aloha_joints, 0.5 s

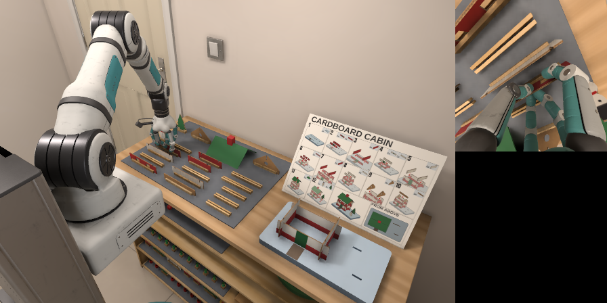R joints -31 58 83 1 39 34, 580 314 842, 0 1 -100, 100 -7 -1, 3, tips 0 -6 146, 41 -13 147, 7 8 146, -7 8 146, -41 -13 147. Torso joints 760. Base. Camera -161 -499 1577, 67 45 -59, 55 -84 -1
[-0.538, 1.005, 1.449, 0.012, 0.686, 0.601, 0.02, 0.000, -0.006, 0.146, 0.041, -0.013, 0.147, 0.007, 0.008, 0.146, -0.007, 0.008, 0.146, -0.041, -0.013, 0.147, 0.760, 0.000, 0.000, 0.000]

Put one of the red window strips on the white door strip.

[-0.538, 0.979, 1.464, 0.012, 0.698, 0.601, 0.00, 0.000, 0.003, 0.140, 0.040, -0.013, 0.147, 0.001, 0.001, 0.141, -0.001, 0.001, 0.141, -0.040, -0.013, 0.147, 0.760, 0.000, 0.000, 0.000]
